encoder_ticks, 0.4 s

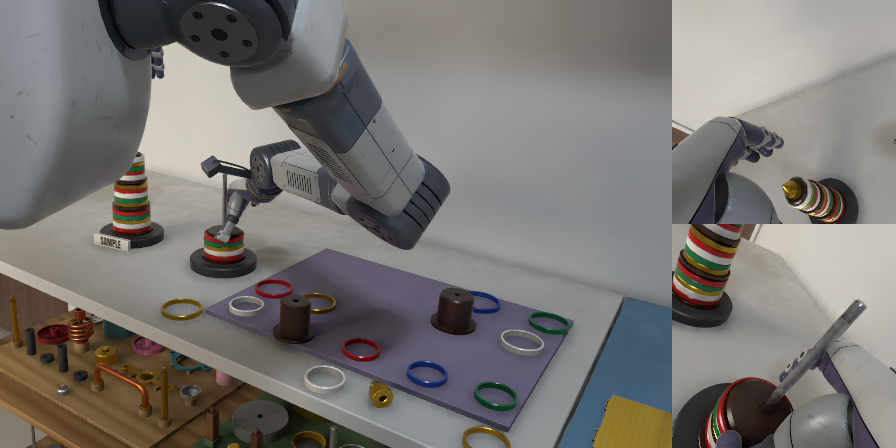R joints 44 26 -60 78 41 -36 21, 650 -56 65, 13 22 -97, 87 45 22, 91, tips 52 5 105, 21 90 125, 5 132 118, -15 127 113, -33 115 94. L joints 83 31 -72 94 53 -86 58, 640 109 338, 0 0 -100, -100 0 0, 96, tips 15 12 123, 21 -106 124, 4 -106 125, -13 -107 122, -28 -104 102. Torso joints 802. Base. Camera -427 -375 468, 94 11 -32, 14 -99 7
2548,2346,1363,2931,2516,1636,2284,91,52,5,105,21,90,125,5,132,118,-15,127,113,-33,115,94,2996,2406,1228,3118,2654,1075,2710,96,15,12,123,21,-106,124,4,-106,125,-13,-107,122,-28,-104,102,802,0,0,2048

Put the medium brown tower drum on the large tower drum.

2553,2394,1364,2944,2577,1649,2242,90,52,4,105,21,90,126,5,132,118,-15,128,113,-33,115,94,2996,2405,1228,3118,2653,1075,2711,96,15,12,123,21,-106,124,4,-106,125,-13,-107,122,-28,-104,102,802,0,0,2048
